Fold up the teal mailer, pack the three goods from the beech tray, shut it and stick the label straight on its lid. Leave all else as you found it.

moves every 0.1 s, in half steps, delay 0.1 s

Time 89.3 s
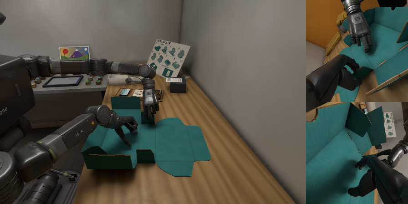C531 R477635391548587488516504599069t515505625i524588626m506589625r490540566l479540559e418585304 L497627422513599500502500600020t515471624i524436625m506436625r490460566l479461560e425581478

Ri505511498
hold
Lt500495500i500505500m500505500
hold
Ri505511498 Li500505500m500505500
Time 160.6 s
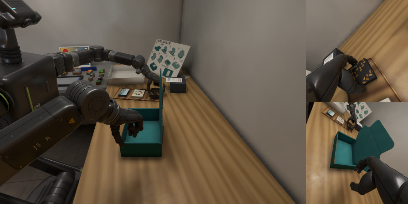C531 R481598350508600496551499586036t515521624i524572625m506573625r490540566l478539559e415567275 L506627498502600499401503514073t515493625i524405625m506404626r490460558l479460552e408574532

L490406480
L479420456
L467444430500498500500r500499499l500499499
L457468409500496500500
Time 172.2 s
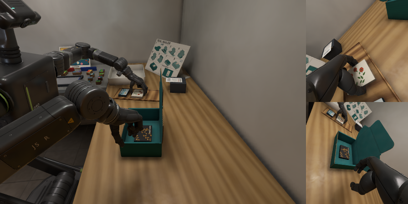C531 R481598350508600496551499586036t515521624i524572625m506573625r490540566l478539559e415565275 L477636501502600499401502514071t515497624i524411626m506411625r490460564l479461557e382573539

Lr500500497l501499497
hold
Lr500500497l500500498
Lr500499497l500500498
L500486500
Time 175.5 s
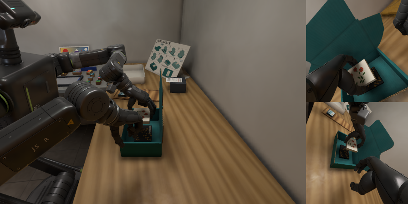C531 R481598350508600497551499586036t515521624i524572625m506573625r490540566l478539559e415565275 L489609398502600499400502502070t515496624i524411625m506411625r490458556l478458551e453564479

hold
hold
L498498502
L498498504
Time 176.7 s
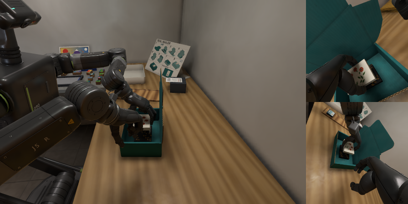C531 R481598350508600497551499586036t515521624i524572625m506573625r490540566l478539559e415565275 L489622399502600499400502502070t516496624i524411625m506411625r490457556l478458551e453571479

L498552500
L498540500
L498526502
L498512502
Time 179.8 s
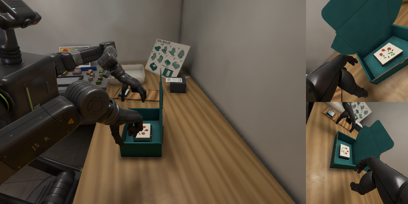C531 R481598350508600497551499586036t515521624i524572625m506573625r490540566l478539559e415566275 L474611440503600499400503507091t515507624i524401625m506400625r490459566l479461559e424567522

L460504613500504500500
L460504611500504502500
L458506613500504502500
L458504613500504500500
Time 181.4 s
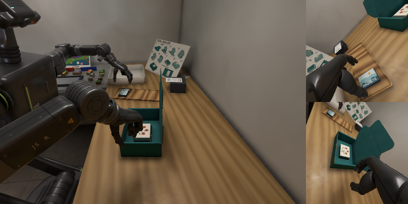C531 R481598350508600496551499586036t515521624i524572625m506573625r490540566l478539559e415565275 L451615506502600498401503515091t515507624i524401625m506400625r490459566l479461559e352573536

hold
L500498498
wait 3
L500534498t500494500i500506500m500505500
L500570496500498500500
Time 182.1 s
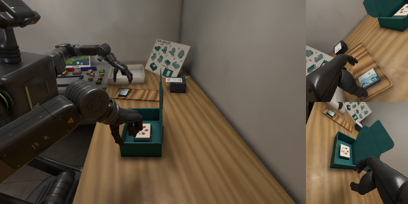C531 R481598350508600496551499586036t515521624i524572625m506573625r490540566l478539559e415565275 L451617506502600499401503515089t515505624i524402625m506401625r490459566l479461559e352573536

L500588496t500495500i500505500m500505500
L500580496t500497500m500502500
L500560498t500492501i500504501m500504500r500500499l500500499
L498544498t499499500i500501500m500501500r500500501l500500501
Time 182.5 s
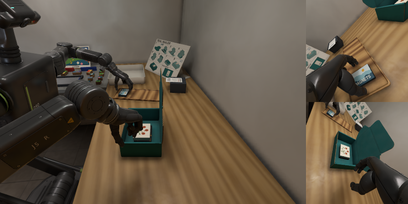C531 R481598350508600496551499586036t515521624i524572625m506573625r490540566l478539559e415565275 L451633506502600498401502514077t516499625i524407626m506406625r490459565l479461559e354571537

L500522498m500501500
hold
Li500499500
L498498500t500501500
hold
Lt500495500i500505500m500505500
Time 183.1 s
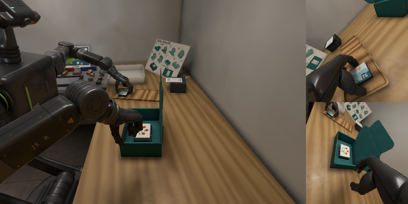C531 R481598350508600496551499586036t515521624i524572625m506573625r490540566l478539559e415565275 L451636505502600498401502514077t515499624i524407625m506407625r490459567l479461560e355571537

Lt500495500
Lm500505500
Lt500495500i500505500m500505500
Lt500495500i500505500m500505500
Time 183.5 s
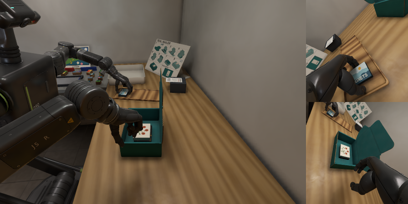C531 R481598350508600496551499586036t515521624i524572625m506573625r490540566l478539559e415565275 L451636505502600498401502514067t515495624i524413625m506413625r490459567l479461560e355571537

Lt500495500i500505500m500505500
Lt500495500i500505500m500505500
Lt500495500i500505500m500505500
Lt500495500i500505500m500505500
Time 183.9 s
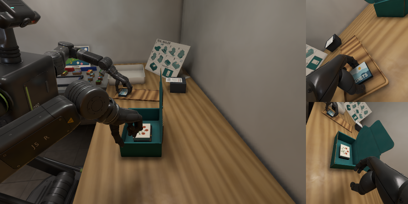C531 R481598350508600496551499586036t515521624i524572625m506573625r490540566l478539559e415565275 L451636505502600498401502514055t515490624i524419625m506420625r490459567l479461560e355571537

Lt500495500i500505500m500505500
Lt501500500i500505500m500501500
Lt501495500i500502500m500502500r500500499l500500499
Lt501489499i499503499m500504498r500500497l500500497
Lt501483498i499505499m500506498
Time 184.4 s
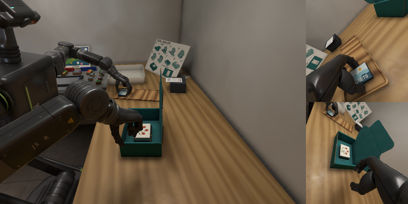C531 R481598350508600496551499586036t515521624i524572625m506573625r490540566l478539559e415565275 L451636505502600498401502514052t515489624i524422626m506422625r490459565l479461559e355571537

Li499506499r500500497l501500497
Lt500484498i499508499m500508499r500500497l501499498
Ll501499498
Lr500500497l500500498
L500484500l500500498e494508498
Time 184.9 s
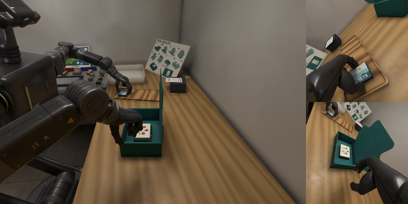C531 R481598350508600496551499586036t515521624i524572625m506573625r490540566l478539559e415565275 L451636505502600498401502514050t515487624i523422625m506423625r490459562l479460555e355571537

L500458500i500508499r500500497l500500498
L500430500
L500410498r500499497l500499498
L504404486
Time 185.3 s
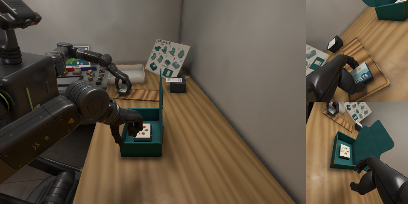C531 R481598350508600496551499586036t515521624i524572625m506573625r490540566l478539559e415566275 L451627506502600498401503514050t515487624i524423625m506423625r490460559l479460553e353572536

L512406466500498500500
L521430436
L531458410500496500500r500499499l500499499
L538482393
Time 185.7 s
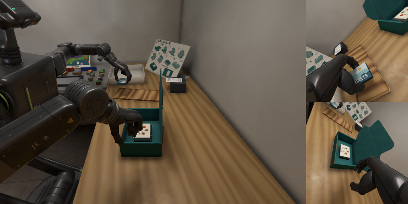C531 R481598350508600496551499586036t515521624i524572625m506573625r490540566l478539559e415566275 L454611497502600498401503513050t515487624i524423625m506423625r490459557l478459552e363571538

L540494389500496500500
L540496387500496500500
L538498389500496500500e640490484
L538498387500496500500e644486470
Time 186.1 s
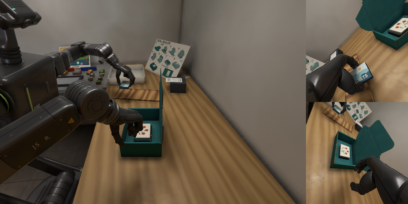C531 R481598350508600496551499586036t515521624i524572625m506573625r490540566l478539559e415566275 L462610475502600499401502510050t515487624i524423625m506423625r490458556l478458551e389570538

L538496387e643484456
L538498387500496500500e641488442
L538496387e635488428
L536498389500496498500e623490420
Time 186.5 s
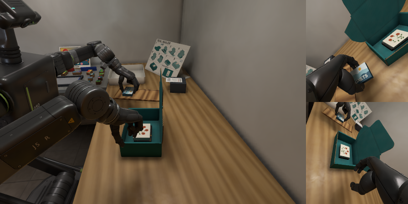C531 R481598350508600496551499586036t515521624i524572625m506573625r490540566l478539559e415566275 L470610452502600499400502508050t515487624i524423625m507423625r490458556l478458551e417567526

L536496389500496498500e613490410
L538496389t502485498r499499500e603492400
L538498389498496500500e592494395
L538498389498496500500e580494393
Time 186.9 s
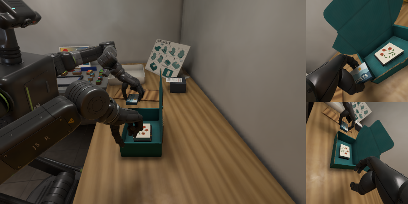C531 R481598350508600496551499586036t515521624i524572625m506573625r490540566l478539559e415566275 L478610430502600499400502505050t515487624i524423625m506423625r490458556l478458551e439566507

L538496389e568494393
L536496389500496498500e560496385
L536498393e548496387
L527498414
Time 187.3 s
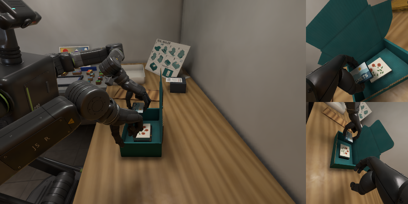C531 R481598350508600496551499586036t515521624i524572625m506573625r490540566l478539559e415566275 L486610407502600499400502502050t515487624i524423625m506423625r490457556l478458551e451565485

L515496456
L502498492498498500500
hold
hold
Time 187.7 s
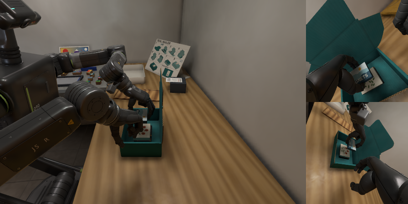C531 R481598350508600497551499586036t515521624i524572625m506573625r490540566l478539559e415565275 L489610398502600499400502501050t515487624i524423625m506423625r490457556l478458551e453565479

hold
hold
hold
hold
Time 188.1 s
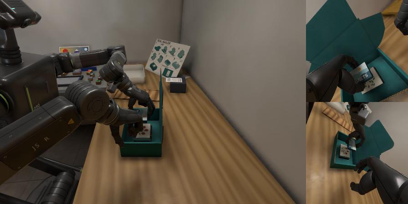C531 R481598350508600497551499586036t515521624i524572625m506573625r490540566l478539559e415565275 L489610399502600499400502501050t515487624i524423625m506423625r490457556l478458551e453565479

hold
L498528504
L498560502
L496576502
L498564500e502532496
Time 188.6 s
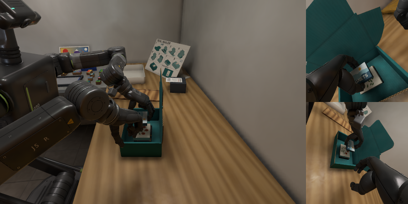C531 R481598350508600497551499586036t515521624i524572625m506573625r490540566l478539559e415565275 L489617399502600499400502501050t515487624i524423625m506423625r490457556l478458551e453570479

L498548500
L498532500t500485498
L498514502
hold
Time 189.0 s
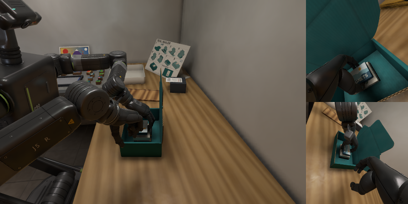C531 R481598350508600497551499586036t515521624i524572625m506573625r490540566l478539559e415566275 L489627399502600499400502501050t515487624i524423625m506423625r490457556l478458551e453574479

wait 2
Rt500502500i500497500m500497500 Lt500489499i499506499m500506498
Rt500503500i500499500m500499500r500500499 Lt500496500i500502500m500502500
Rt500509499i500496499m500496499r500500498l501500498 Lt500501500i500499500m500499500
Rt500501500i500499500m500499500r500500499l501500500 Lt500501500i500498500m500498500
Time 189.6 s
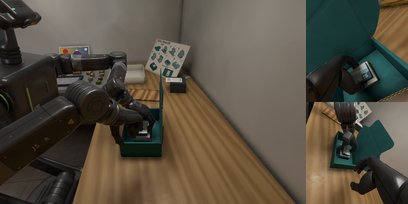C531 R481598350508600497551499586032t515523624i524570625m506571625r490540566l478539559e415566275 L489627399502600499400502501051t515488624i524422625m507422626r490457556l478458551e453574479

Rt500506499i500496499m500496499r500500499l500500499 Lt500501500i500498500m500498500
Rt500497501i500501501m500500501r500500501l500500501 Lt500502500i500498500m500498500
Lt500505500i500494500m500493500r500501501l500501501
Lt500506500i500492500m500492500r500502504l500500503
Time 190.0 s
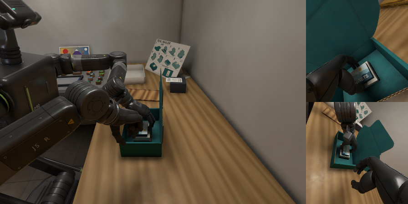C531 R481598350508600497551499586027t515527624i524568625m506569625r490540565l479539559e415566275 L489627399502600499400502501056t515490624i524420625m507420626r490457556l478458551e453574479

Lt500503500r500501503l500501504
Lr500501507l501502506
R500492504500502500500 L498492502
R514470512502514502500 L496462502l501501502
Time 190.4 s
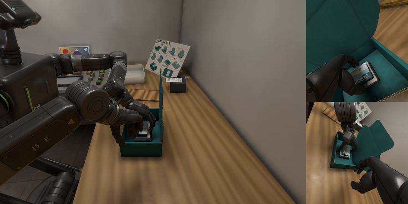C531 R481598350508600497551499586030t515524625i524570626m506569626r490540566l479539559e415565275 L489627399502600499400502501067t515494624i524412625m507412626r490459562l478460556e453574479

R528446524502530502500 L496428504r500500502l500500502
R536432531502538502500 L496410514498500500500r500500502e494452516
R536428533502540502500 L496410530494500500500e488454534
R536428533502540502500 L497426558486500500500e473472570
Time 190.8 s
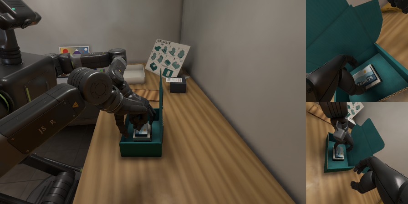C531 R487588354505600497567499574030t515524625i524570626m506569626r490540566l479539559e422559280 L489614400502600498400502501067t515494624i524412625m507412626r490459565l478460559e452566482

R538430533502540502500 L497444586480500502500l501501501
R538430531504540502500 L498460604476500502500
R536432531504540502500 L496470608474500502500
R536432531502540502500 L496474608474502502500
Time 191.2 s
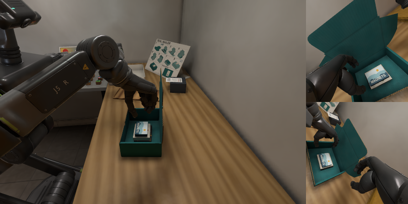C531 R494574360502600498585499553030t515524625i524570626m506569626r490540566l479539559e429550289 L488603417502599484400502501067t515494624i524412625m507412626r490460566l479461560e441567504

R536430533502540502500 L498474610474502502500e406514607
R537436545502538502500 L500474610474500502500
R535444557502536502500e533444582 L506472604472500502500
R531464574502530500500 L523472588468500504500
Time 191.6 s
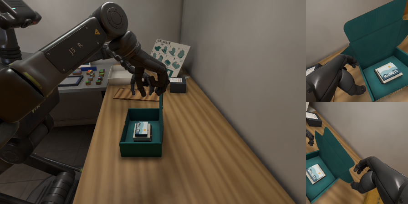C531 R502561368500600500596500528030t515524625i524570626m506569626r490540566l479539559e436540304 L488598438501594466400501501067t515494624i524412625m507412626r490460566l479461560e422570524

R525484586500522498500 L541472569464500503500
R521500592500514500500 L559470545462500501500
R517506592500510500500 L572470525462500499500
R515506590500510500500e521488586 L576472511464500499500
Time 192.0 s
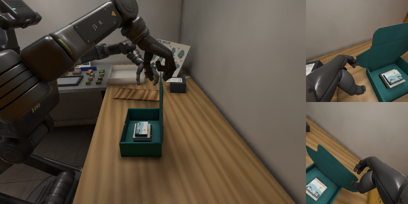C531 R508558386499600500599501513030t515524625i524570626m506569626r490540566l479539559e443535321 L498592450499583444400500502067t515494624i524412625m507412626r490460566l479461560e416573527

R513506586500510498500e517488586 L572474505466500500500
R507502558 L546482503478498500500
L516490500
hold
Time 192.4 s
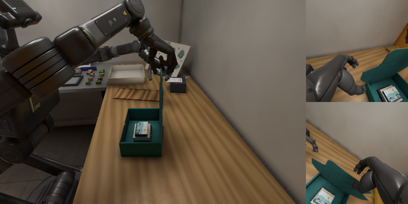C531 R510560401500600499600500508030t515524625i524570626m506569626r490540566l479539559e445534333 L510588451499570429400500501067t515494624i524412625m507412626r490460566l479461560e420575525

hold
hold
R498498500
hold
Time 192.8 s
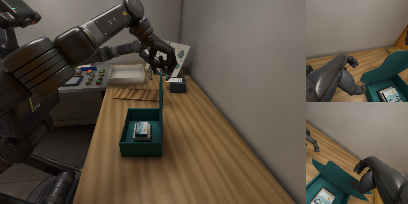C531 R510560400500600500600500508030t515524625i524570626m506569626r490540566l479539559e445534333 L510588451499570429400500501067t515494624i524412625m507412626r490460566l479461560e420575525

L496498496
L496498496
hold
L498498498
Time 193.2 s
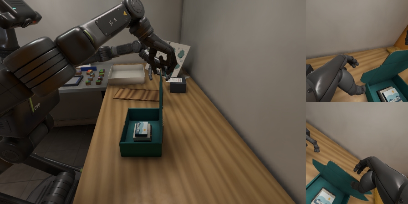C531 R510560400500600500600500508030t515524625i524570626m506569626r490540566l479539559e445534333 L510588451499570429400500501067t515494624i524412625m507412626r490460566l479461560e420575525

hold
hold
R498518496 L520516500t500494500i500505500m500505500
R500538496 L542534503
R504554496 L556546505i500505500m500505500
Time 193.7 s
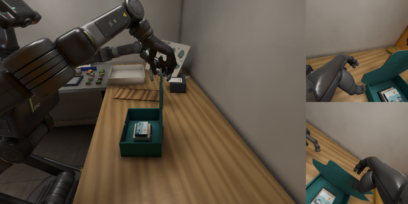C531 R510563400500600500600500508030t515524625i524570626m506569626r490540566l479539559e446535332 L514591451499570429400500501060t515490624i524416625m507416626r490460566l479461560e422577523

R504548496 L552542505t500495500i500505500m500505500
R500530498 L532526502i499502500m500502499r500500499l500500499
Lt500499500i500502500m500502500r501500500
R494498498 Lt500498500i500502500m500502500
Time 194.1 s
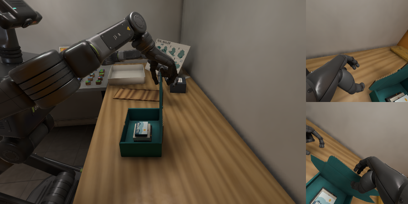C531 R511571400500600500600500508030t515524625i524570626m506569626r490540566l479539559e447539330 L521598452499570429400500501052t515486624i524419625m507419625r490460566l479461559e427580519

Lt501493500i500505500m500505500r500500498l500499499
Lt500497500i500501500m500501500r499500500l501500500
Lt500501500l500500501
Lr500500501
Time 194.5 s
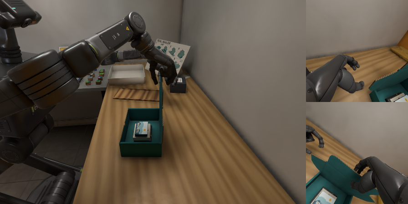C531 R511571400500600500600500508030t515524625i524570626m506569626r490540566l479539559e447539330 L521598452499570429400500501046t515483624i524422625m507422625r490460565l479461559e427580519

R498498498 L498496496
L498494496
hold
hold
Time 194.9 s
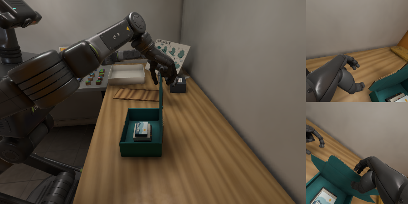C531 R511571400500600500600500508030t515524625i524570626m506569626r490540566l479539559e447539330 L521597452499570429400500501049t515485624i524421625m507421625r490460566l478461560e427580519

hold
Rt500506500i500493500m500494500 L502498492500502500500
L506498484500504500500
Rt500506500i500493500m500494500 L508498480500506500500
Rt500505500i500493500m500494500 L510496480500508498500e518496484
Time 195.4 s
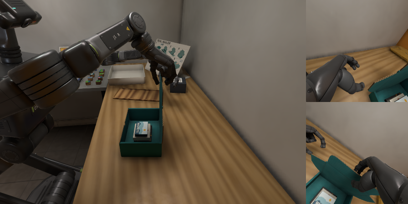C531 R511571400500600500600500508019t515530625i524563626m506564626r490540566l479539559e447539330 L523598450497570429400500504049t515485624i524421625m507421625r490460566l478461560e429580517

Rt500505500i500493500m500494500 L510496482500508498500
Rt500505500i500493500m500494500 L508496482500506500500
Rt500505499i500493499m500494499 L504496482500506500500
Rt500505499i500494499m500494499 L502496482500506500500
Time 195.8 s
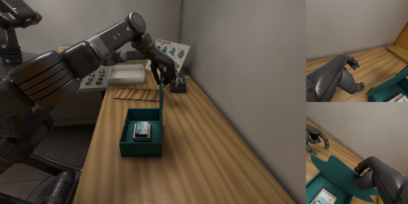C531 R511571400500600500600500508005t515535625i524555626m506556626r490540566l479539559e447539330 L525597446494570429400500508049t515485624i524421625m507421625r490460566l478461560e432579514

Rt500505500m500494500 L498498484502506500500
Rt500504499i499497499m500498499 L496498486
R498504498t501516493i497491496m499495496r500500498l500500498 L494498486500504500500
R498510498t503527487i496486494m499490493r500500497 L494498484500504500500
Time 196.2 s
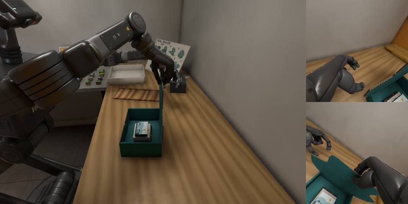C531 R511571400500600500600500508000t515538624i524552625m506552624r490540566l479539559e447539330 L524597444492570429401500512049t515485624i524421625m507421625r490460566l478461560e434580513

R498514498t504529485i496484492m499489493l501500497 L494498484500506500500
R498518496t504528486m499489494r500500497e500504496 L496498486
Ri496484492r500500497l501501498 L496498492
R500518498500500502500r500500497l500500498 L498498496
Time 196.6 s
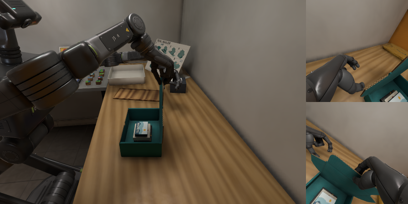C531 R511571400501600501600499508000t515540623i524552625m504551623r490540562l479540556e447539330 L523598441490570430401500515049t515485624i524421625m507421625r490460566l478461560e435580512

R500516498r500500497l500500498
hold
Rt501529486i492486493m502492496r500501497l500501498
hold
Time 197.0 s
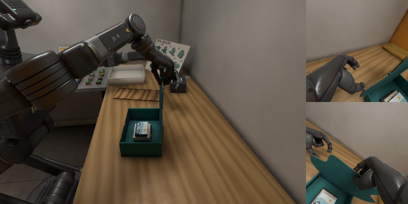C531 R511571399501600501600499507000t517538623i528551625m504550623r491540559l479540554e447539330 L523597441490570430401500514049t515485624i524421625m507421625r490460566l478461560e435580512

hold
Ri492484493r499501498l500501498
hold
hold
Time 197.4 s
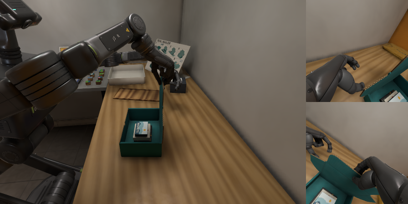C531 R511571400501600501600499508000t516540623i521552625m506551624r490541556l478541551e447539330 L523597441490570430401500514049t515485624i524421625m507421625r490460566l478461560e435580512

Rt502527487i498482491r500502499
hold
hold
L478498506500486500500
L456498509500472500500
